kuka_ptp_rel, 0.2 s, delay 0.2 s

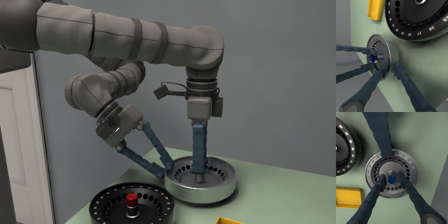R joints 85 -12 -103 33 -111 95 5, 643 74 66, 0 0 -100, -21 98 0, 32. L joints 50 23 -79 110 46 -117 35, 564 58 44, 72 12 -68, -68 -11 -73, 12. Camera 851 -579 407, -38 87 -31, 92 40 0

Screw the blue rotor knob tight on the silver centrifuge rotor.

R: PTP_REL {A1 0.36, A2 -0.20, A3 -1.28, A4 -0.23, A5 1.53, A6 -0.52, A7 -23.91}
L: GRIP(9.5)
